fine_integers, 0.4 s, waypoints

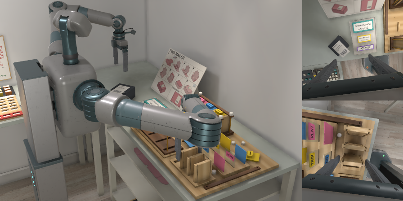R 459 -294 94, 0 0 -100, -100 0 0, 101. L 455 445 269, 0 0 -100, 0 -100 0, 128. Base. Camera -305 -1423 1040, 41 80 -45, 89 -46 -1
45936,-29448,9437,-22213,22176,49,10105,45520,44474,26880,31405,12,-23,12800,0,0,0

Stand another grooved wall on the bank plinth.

45927,-29492,9533,-22230,22189,73,7315,45520,44454,26887,31409,13,-9,12800,-2,0,5
